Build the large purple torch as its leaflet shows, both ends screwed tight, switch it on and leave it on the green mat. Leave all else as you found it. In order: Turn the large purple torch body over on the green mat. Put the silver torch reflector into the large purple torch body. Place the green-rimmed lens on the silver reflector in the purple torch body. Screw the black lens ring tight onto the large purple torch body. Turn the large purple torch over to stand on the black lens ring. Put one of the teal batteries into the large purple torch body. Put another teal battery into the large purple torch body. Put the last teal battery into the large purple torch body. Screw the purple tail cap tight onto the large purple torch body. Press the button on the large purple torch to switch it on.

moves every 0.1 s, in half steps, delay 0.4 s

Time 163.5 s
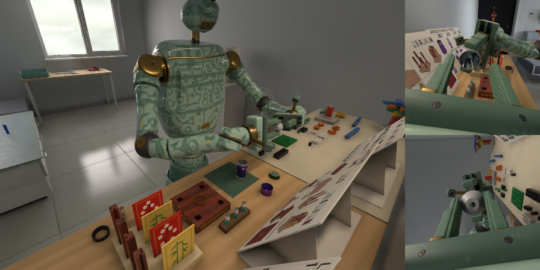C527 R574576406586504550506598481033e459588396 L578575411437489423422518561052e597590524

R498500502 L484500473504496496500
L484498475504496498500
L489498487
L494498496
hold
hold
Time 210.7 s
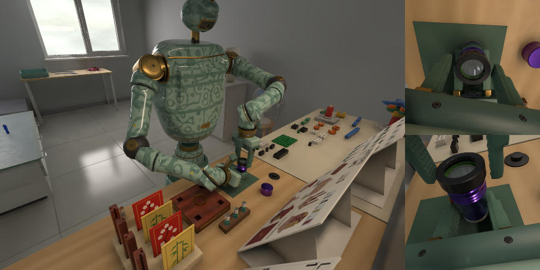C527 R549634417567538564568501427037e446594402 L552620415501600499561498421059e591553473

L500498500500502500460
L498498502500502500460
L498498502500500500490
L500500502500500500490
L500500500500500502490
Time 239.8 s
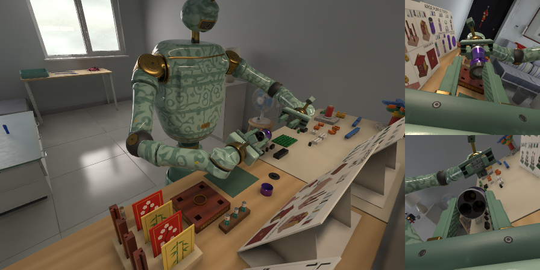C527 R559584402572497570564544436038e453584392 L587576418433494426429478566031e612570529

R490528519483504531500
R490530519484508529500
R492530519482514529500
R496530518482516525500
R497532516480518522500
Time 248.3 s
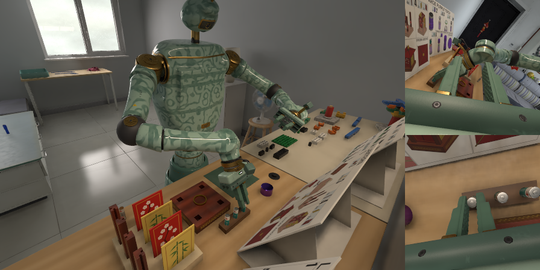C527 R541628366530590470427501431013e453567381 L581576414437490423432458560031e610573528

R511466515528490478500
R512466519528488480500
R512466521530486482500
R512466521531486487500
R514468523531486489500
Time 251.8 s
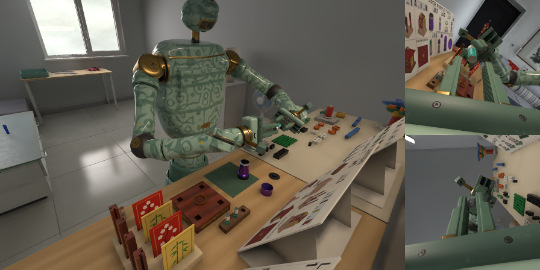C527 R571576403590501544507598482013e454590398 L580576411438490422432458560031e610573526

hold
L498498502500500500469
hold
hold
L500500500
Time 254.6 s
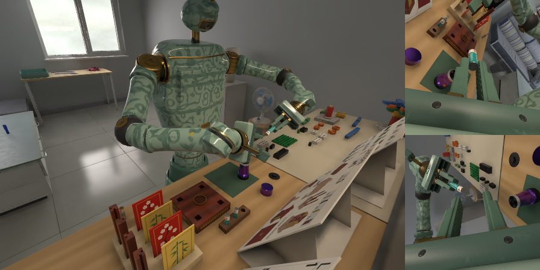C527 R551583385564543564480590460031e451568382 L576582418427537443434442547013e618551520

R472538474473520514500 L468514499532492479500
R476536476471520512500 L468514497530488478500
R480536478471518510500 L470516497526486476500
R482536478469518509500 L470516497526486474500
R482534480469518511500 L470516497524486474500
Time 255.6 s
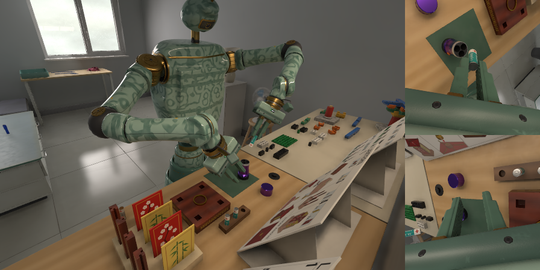C527 R535604370556582512441549436030e434560380 L560591416458585469410456501013e610517495

R491532485474510522500 L486522503522488472500
R491532487476510524500 L490524505522488474500
R493528489480510522500 L494522503520490480500
R495520492484508519500 L496516504517494483500
R496510496 L498512504
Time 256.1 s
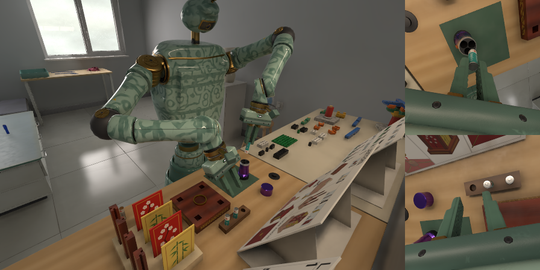C527 R532614365542589482428521434030e436561380 L554597415485598485404482480013e591504477

R498502500498500504500 L498508502e501512494
L498504500500500500500e510514499
L500502500e508512499
Le506506501
hold
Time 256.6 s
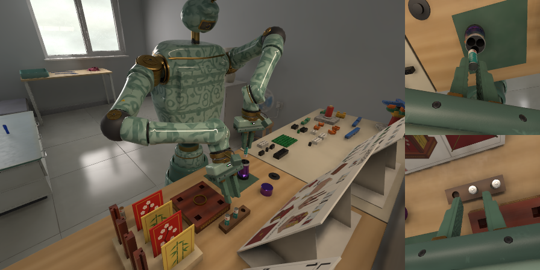C527 R531620362527590467422500437030e444562379 L553602416500600499404500473013e578504467

L500500502
hold
R500498500
hold
L500498500
L509498491
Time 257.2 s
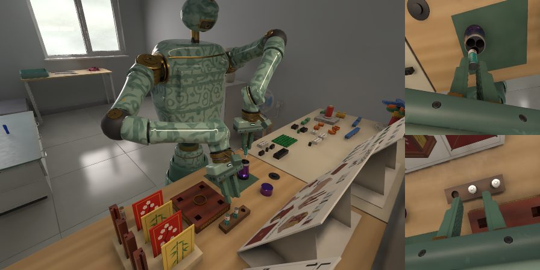C527 R531620362527591467422500437030e444561379 L553603416500600500404500473013e580506467

L516502481498498502500
L511508487
L502512496498500500500
L500510500
L500508502
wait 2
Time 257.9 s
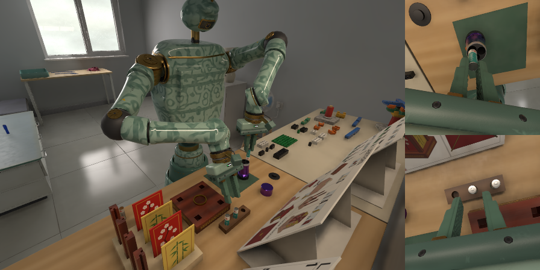C527 R531620362527591467422500437030e444561379 L556603413499600499404499472013e581508467

L498498500
hold
hold
L500502502
hold
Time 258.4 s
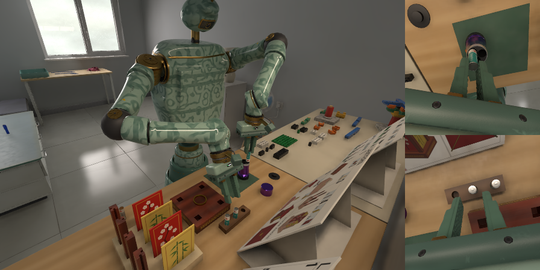C527 R531620362527591467422500437030e444561379 L556605413499600498404499472013e581510467

L498504502
L498504502
L500506502
L500506502
hold
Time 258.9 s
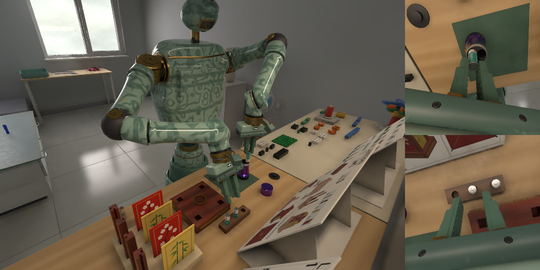C527 R531620362527591467422500437030e444561379 L555606413499600498404499472013e581510467

hold
hold
R504518494 L500512502
R511534487500502498500 L500526502e506524497
R511534485 L500530500500502502500e514536497
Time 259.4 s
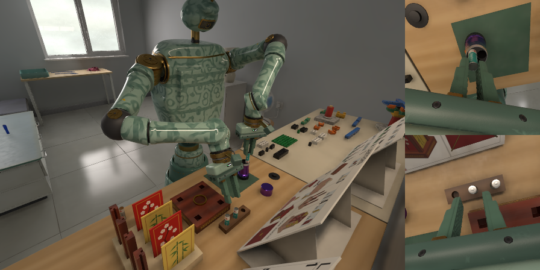C527 R531620362527591467422500437030e444561379 L555607413499600498404499472013e580511466

R509526489 L498528500e508530497
R506518495 L498522502e502520496
R504512496 L498514502
hold
L500502500
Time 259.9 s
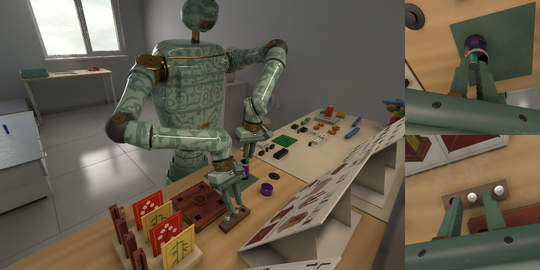C527 R533626360527591467422500438030e446564380 L556613413499600499404498473013e582515466

R498498502500500500470 L498500502500500500515
L498498502500500500512
hold
hold
hold
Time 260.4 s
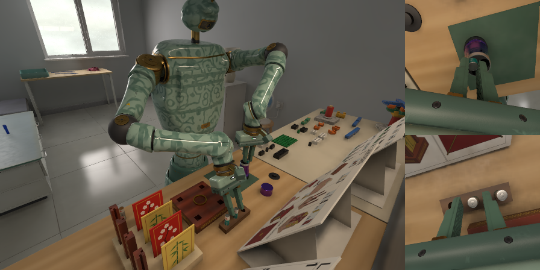C527 R534629359527590467422500438027e447566381 L555616413499600499404499473014e582518465

L500500500
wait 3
R502472502502498496500 L500478500496496504500
R504446504505496492500 L500456500489494509500
R507444509513494485500 L502454500485492517500
R511454513520492476500 L506462501482490525504
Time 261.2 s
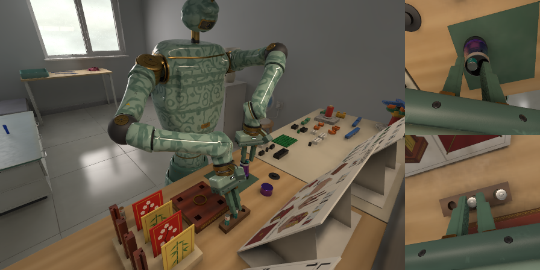C527 R533629359527590467422500438013e447566381 L555616413499600499404499473025e582518465

R513464515524488474500 L510466501482490529500
R515466517526488478500 L512468503484490529500
R514466519528488480500 L516468505485490531500
R516466523530486482500 L520468506485492531500
R516468525531484485500 L521470508487494533500
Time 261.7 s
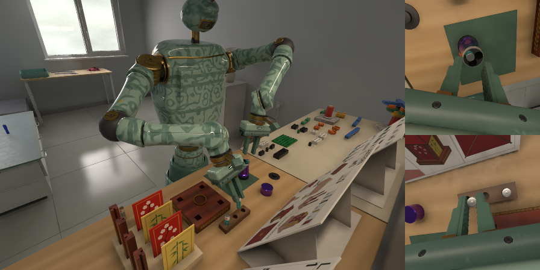C527 R535617361541589479426518435013e442563380 L556606413485598485407481468029e591514473

R518468528531484487500 L523470510487496533500
R520468530531484489500 L525470510487496533500
R519468532531482491500 L527470510487496533500
R521470534531480491500 L529470510487498535500
R525468536529480488500 L529472508485498533500
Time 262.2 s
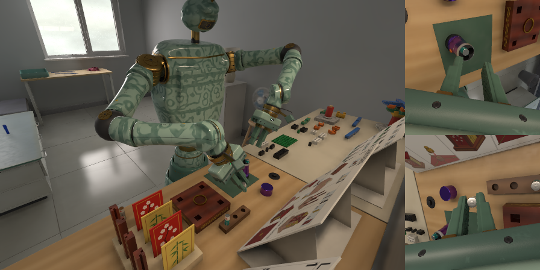C527 R540608367556582510440548436013e439563380 L561597415459586469420450466029e608520489

R527468538527480488500 L529474508485496533500
R527468542527480486500 L529472508483496533505
R532466545526482482500 L530474506481494531500
R538464547524486478500 L526476504481492531500
R540464550522492474500 L524476502481490531500
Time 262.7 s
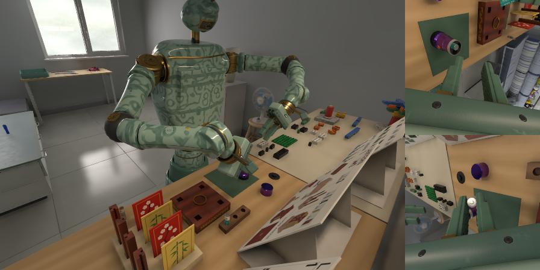C527 R546600376559569542457571444013e446564380 L569590418437565457440424473029e617534507

R542464548520498472500 L522478500482488529500
R540464546517506469500 L518478498480486528500
R539466541515514469500 L516480495480486528500
R537468537514518471500 L512480495482486527503
R534468531514522473500 L509482491484484527500
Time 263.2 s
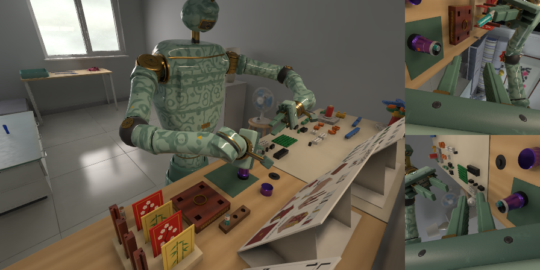C527 R556590389563545563479589458013e454568382 L577583419426537443466407484034e619547520

R532468527514524475500 L505482488484482529494
R528470524514524479500 L501484488484482527500
R520474520513522483500 L499488488486486523500
R515478513511518487500e499534534 L497490490490490519500
R507488507507510493500e502522522 L499494494495494510500
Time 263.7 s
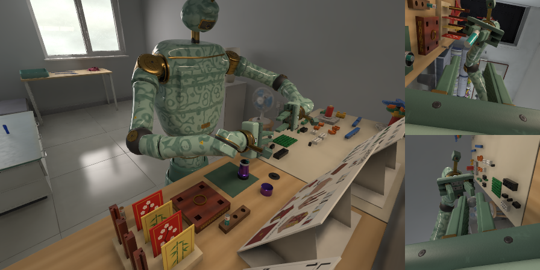C527 R567581399581517556499596473013e455581389 L582578417430507429491400498037e616560527

Re501508508
R500500502500500498500
hold
hold
L485498485
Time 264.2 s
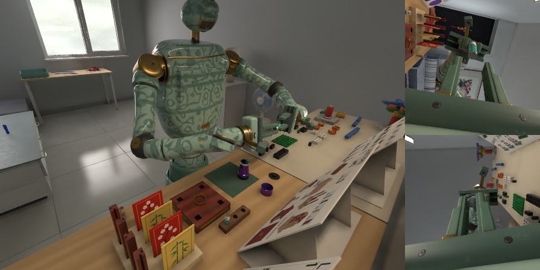C527 R571576403590502544507598482013e454590398 L582576415438490422506400507031e612569528

L476496470500500498500
L478496472
L485498485
L493498493
hold
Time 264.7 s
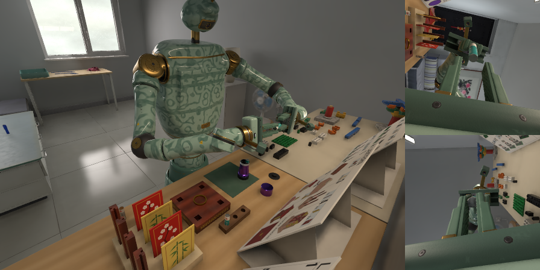C527 R571576403590501544508598481013e454590398 L580576413437490423506400508031e612570527

hold
L500498502500500500469
hold
hold
hold
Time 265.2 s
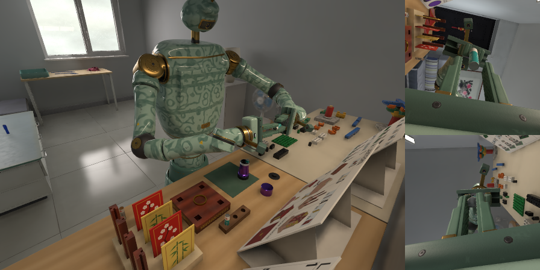C527 R571576403590501544508598481013e454590398 L577576409438491422506400507031e611571523

hold
hold
R500498500500500500519
hold
hold
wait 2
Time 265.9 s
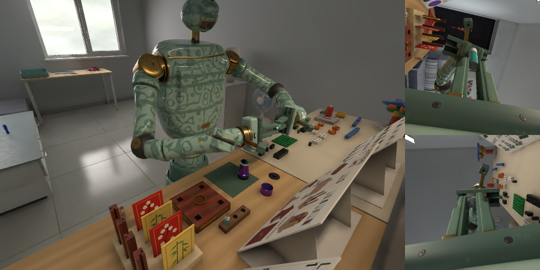C527 R571576403590501544508598481015e454590398 L577575409438491422506400507013e611570523

hold
R480498480498496502500 L512504519504502498500
R461498461494492505500 L523508534510506497500e520466526
R457500458489484511500 L515508531519512494500e525450512
R459506462485478515500 L502510520527516490500
R457510462485476517500 L495512512531516489500
R453512462484476521500 L491512509531514487500
R451516464484476523500 L487512509533514487500
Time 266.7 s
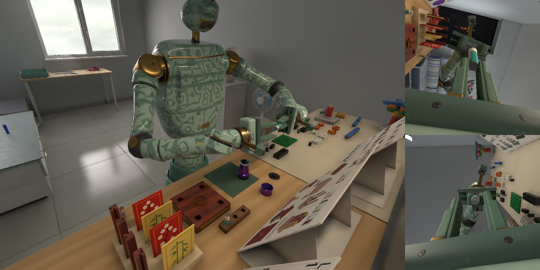C527 R567576398588504546506598479032e452588395 L580576413436494423505400503013e613567526

R449518462484478525503 L483512509533512489500
R445524459482484527500 L480512504533508489500
R443530457480490526496 L478512502533506487500
R443536457478498526500 L476510502533504487500
R445540457476504526500 L474512500535500485500
